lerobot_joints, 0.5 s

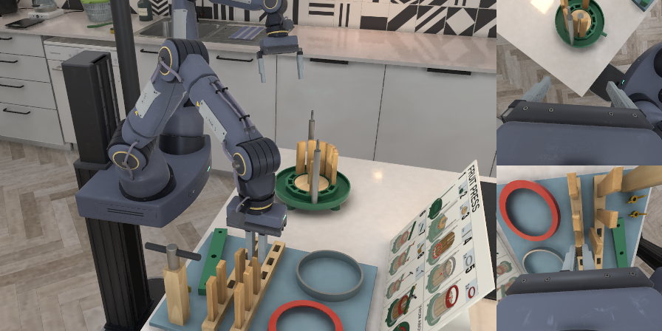R joints -3 35 -54 74 13 70 52, 464 -491 131, 0 0 -100, -99 11 0, 11. L joints -12 -3 -5 102 -1 69 -55, 392 185 275, 19 -36 -92, -88 -48 1, 110. Torso joints 577. Base. Camera 643 -1271 789, -21 85 -49, 97 24 -1
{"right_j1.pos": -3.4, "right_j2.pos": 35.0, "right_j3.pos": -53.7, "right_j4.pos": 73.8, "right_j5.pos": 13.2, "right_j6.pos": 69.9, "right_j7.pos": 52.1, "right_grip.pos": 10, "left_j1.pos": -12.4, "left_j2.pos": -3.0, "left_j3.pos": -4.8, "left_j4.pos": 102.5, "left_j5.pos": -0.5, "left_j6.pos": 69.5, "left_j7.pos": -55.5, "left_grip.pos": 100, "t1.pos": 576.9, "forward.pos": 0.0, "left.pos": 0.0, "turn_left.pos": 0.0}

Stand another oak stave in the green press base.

{"right_j1.pos": -4.4, "right_j2.pos": 33.9, "right_j3.pos": -54.1, "right_j4.pos": 72.5, "right_j5.pos": 12.3, "right_j6.pos": 72.2, "right_j7.pos": 52.7, "right_grip.pos": 0, "left_j1.pos": -12.4, "left_j2.pos": -3.0, "left_j3.pos": -4.8, "left_j4.pos": 102.5, "left_j5.pos": -0.5, "left_j6.pos": 69.5, "left_j7.pos": -55.5, "left_grip.pos": 100, "t1.pos": 576.9, "forward.pos": -0.1, "left.pos": -0.1, "turn_left.pos": 0.0}
